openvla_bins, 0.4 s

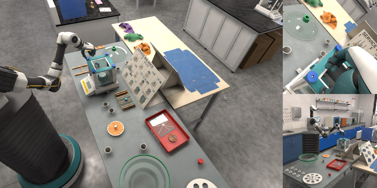R -383 -280 1307, -7 63 77, 71 -51 48, 38, tips 15 20 124, 24 74 125, 7 74 125, -10 40 66, -21 39 59. Base. Camera 1123, 6 -64 -76

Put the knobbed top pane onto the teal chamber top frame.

185 157 93 132 149 144 101 128 128 128 128 128 128 128 128 128 128 128 128 128 128 128 128 128 128
